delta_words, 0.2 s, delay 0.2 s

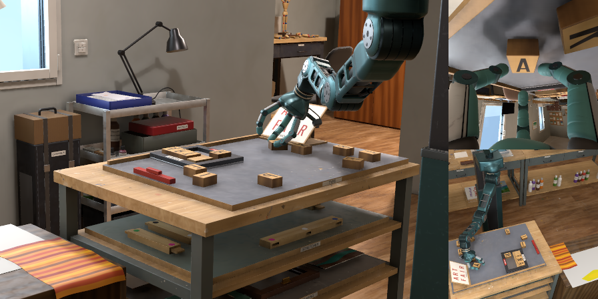R 147 435 2154, -59 80 -13, -20 -30 -93, 53, tips 0 -35 152, 30 17 152, -30 18 152. Base. Camera 1347, 1 22 98, 100 -3 0

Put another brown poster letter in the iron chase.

R down 1 tipaway 0 close 9t500507500i493496500m500499500 B500500500
